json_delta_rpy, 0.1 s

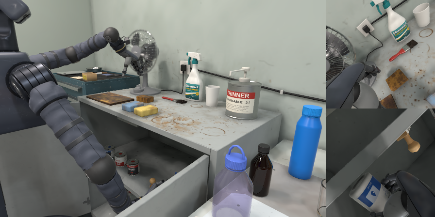R 502 -419 567, 69 -70 17, 71 70 -2, 58, tips 15 11 125, 21 84 125, 4 84 125, -12 83 122, -28 80 110. L 577 -32 1056, 0 0 -100, -100 0 0, 96, tips 15 12 123, 21 -106 124, 4 -106 125, -13 -107 122, -28 -104 102. Camera -106 -975 1202, 67 69 -28, 72 -69 0

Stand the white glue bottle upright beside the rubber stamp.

{"right": {"position": {"x": 2.5, "y": 0.2, "z": -2.8}, "grip": 0.45, "thumb": {"thumb_x": 1.4, "thumb_y": 0.0, "thumb_z": 0.0}}}
